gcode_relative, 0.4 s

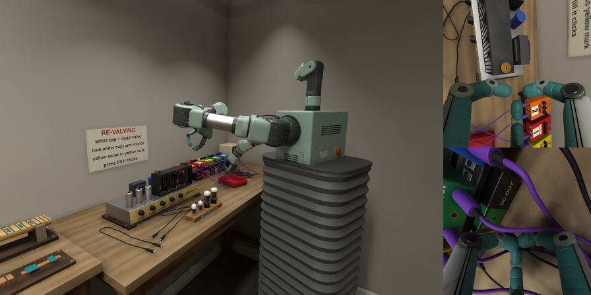R 740 -92 22, 54 19 -82, -77 -27 -57, 1, tips 0 -6 128, 9 4 132, -9 4 132. L 510 315 262, 37 45 -82, 52 63 58, 19, tips 0 18 132, 16 -9 132, -15 -9 132. Base. Camera -562 928 482, 79 -59 -17, -60 -80 1

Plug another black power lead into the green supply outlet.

T1 G91 G1 X11.0 Y2.7 Z0.3 A-0.5 B0.0 C0.5 S0.0
T2 G91 G1 X0.0 Y0.0 Z0.0 A0.0 B0.0 C0.0 S19.7
